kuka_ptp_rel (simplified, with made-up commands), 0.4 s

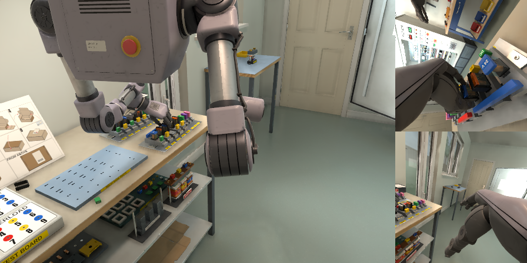R joints -46 11 139 17 -26 17, 316 -239 211, 45 38 -81, 89 -17 42, 96, tips 15 -12 123, 26 105 124, 5 106 125, -16 106 122, -40 102 103. L joints 5 -4 94 43 -76 -111, 493 113 74, 54 -14 -83, 14 99 -7, 24, tips 15 -14 125, 22 -66 127, 5 -41 110, -11 -40 66, -27 -37 59. Torso joints 641. Base. Camera -708 -367 655, 87 23 -44, 25 -97 -3

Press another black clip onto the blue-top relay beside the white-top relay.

R: PTP_REL {A1 -0.03, A2 -0.16, A3 -0.02, A4 0.16, A5 -0.01, A6 -0.28}
L: PTP_REL {A1 -0.98, A2 0.83, A3 6.54, A4 -0.91, A5 -5.73, A6 4.66}
L: GRIP(33.5)
L: SET_thumb({thumb_x -0.1, thumb_y 2.9, thumb_z -1.0})
L: SET_index({index_x 1.3, index_y -14.1, index_z -1.7})
L: SET_middle({middle_x 0.0, middle_y -0.9, middle_z -31.9})
